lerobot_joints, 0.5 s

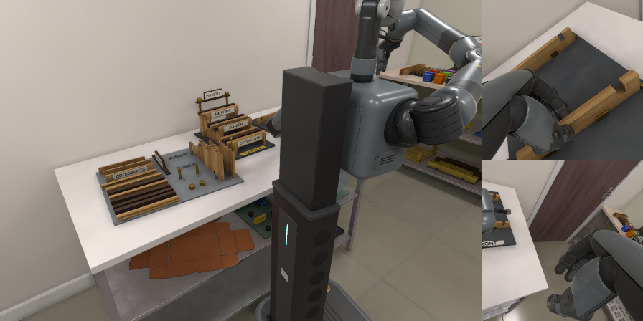R joints 107 9 -57 62 -96 72 -156, 441 303 415, -4 4 -100, 59 81 1, 29, tips 17 24 124, 26 70 125, 6 70 125, -15 70 121. L joints -11 41 26 89 11 -83 79, 348 720 52, 11 -4 -99, 16 -99 6, 5, tips 17 -35 123, 24 -58 124, 6 -57 125, -13 -55 121. Torso joints 671. Base. Camera -624 -659 728, 36 80 -48, 90 -42 -3
{"right_j1.pos": 106.6, "right_j2.pos": 9.5, "right_j3.pos": -57.1, "right_j4.pos": 61.9, "right_j5.pos": -95.9, "right_j6.pos": 71.7, "right_j7.pos": -155.7, "right_grip.pos": 31, "right_thumb_x.pos": 16.8, "right_thumb_y.pos": 24.0, "right_thumb_z.pos": 123.5, "right_index_x.pos": 25.6, "right_index_y.pos": 70.1, "right_index_z.pos": 124.9, "right_middle_x.pos": 5.6, "right_middle_y.pos": 69.8, "right_middle_z.pos": 124.7, "right_ring_x.pos": -14.7, "right_ring_y.pos": 70.5, "right_ring_z.pos": 121.2, "left_j1.pos": -10.9, "left_j2.pos": 41.2, "left_j3.pos": 25.5, "left_j4.pos": 88.9, "left_j5.pos": 10.5, "left_j6.pos": -82.8, "left_j7.pos": 78.7, "left_grip.pos": 6, "left_thumb_x.pos": 16.9, "left_thumb_y.pos": -35.4, "left_thumb_z.pos": 122.8, "left_index_x.pos": 24.5, "left_index_y.pos": -57.6, "left_index_z.pos": 124.4, "left_middle_x.pos": 5.6, "left_middle_y.pos": -56.9, "left_middle_z.pos": 124.9, "left_ring_x.pos": -13.3, "left_ring_y.pos": -55.4, "left_ring_z.pos": 120.7, "t1.pos": 670.6, "forward.pos": 0.0, "left.pos": 0.0, "turn_left.pos": 0.0}

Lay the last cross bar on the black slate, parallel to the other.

{"right_j1.pos": 106.6, "right_j2.pos": 9.4, "right_j3.pos": -57.1, "right_j4.pos": 61.8, "right_j5.pos": -95.9, "right_j6.pos": 71.7, "right_j7.pos": -155.7, "right_grip.pos": 31, "right_thumb_x.pos": 16.1, "right_thumb_y.pos": 23.6, "right_thumb_z.pos": 123.3, "right_index_x.pos": 25.5, "right_index_y.pos": 70.1, "right_index_z.pos": 124.9, "right_middle_x.pos": 5.6, "right_middle_y.pos": 69.8, "right_middle_z.pos": 124.7, "right_ring_x.pos": -15.0, "right_ring_y.pos": 70.4, "right_ring_z.pos": 121.3, "left_j1.pos": -10.8, "left_j2.pos": 41.1, "left_j3.pos": 25.4, "left_j4.pos": 88.5, "left_j5.pos": 10.4, "left_j6.pos": -82.4, "left_j7.pos": 78.7, "left_grip.pos": 6, "left_thumb_x.pos": 16.9, "left_thumb_y.pos": -34.1, "left_thumb_z.pos": 122.9, "left_index_x.pos": 24.5, "left_index_y.pos": -58.7, "left_index_z.pos": 124.5, "left_middle_x.pos": 5.6, "left_middle_y.pos": -58.0, "left_middle_z.pos": 125.0, "left_ring_x.pos": -13.3, "left_ring_y.pos": -56.5, "left_ring_z.pos": 120.7, "t1.pos": 670.6, "forward.pos": 0.0, "left.pos": 0.0, "turn_left.pos": 0.0}
